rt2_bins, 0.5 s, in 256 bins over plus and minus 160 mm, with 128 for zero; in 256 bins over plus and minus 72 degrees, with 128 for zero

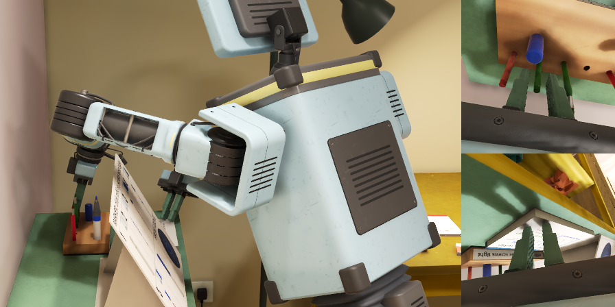R 478 7 27, -15 64 -76, -97 -24 -1, 13. L 607 208 83, 17 19 -97, -74 67 0, 24. Base. Camera -867 1301 762, 63 -72 -29, -75 -66 3

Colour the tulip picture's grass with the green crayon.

0 128 128 128 128 128 128 224 128 128 114 128 128 128 199 128 128 128
